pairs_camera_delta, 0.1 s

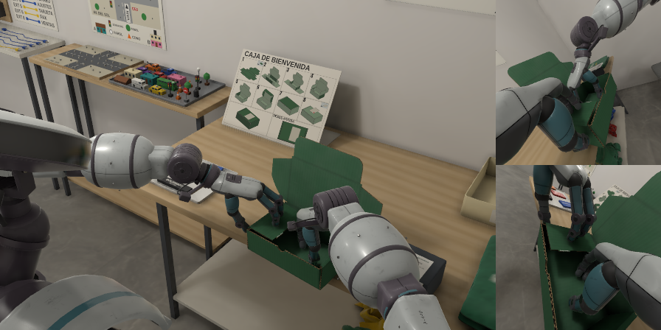R 159 223 1306, 3 85 53, -16 -52 84, 47, tips 21 24 153, 30 92 154, 6 92 154. L 32 151 1325, 39 80 45, -92 29 28, 62, tips 21 -17 153, 31 -99 155, 6 -99 154. Base. Camera 898, -1 -85 -52

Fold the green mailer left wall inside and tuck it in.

R: position x=+1 y=+13 z=+8 rotation rx=+0.1 ry=+0.0 rz=+0.0 grip=-15 thumb thumb_x=+2 thumb_y=+4 thumb_z=+0 index index_x=+1 index_y=+0 index_z=+0 middle middle_x=+0 middle_y=+0 middle_z=+0 | L: position x=+3 y=+5 z=+0 rotation rx=+1.0 ry=+1.4 rz=+4.5 grip=-1 thumb thumb_x=+0 thumb_y=+0 thumb_z=+0 index index_x=-1 index_y=+0 index_z=+0 middle middle_x=+0 middle_y=+1 middle_z=+0 | base forward=+0 left=+0 turn_left=+0.0
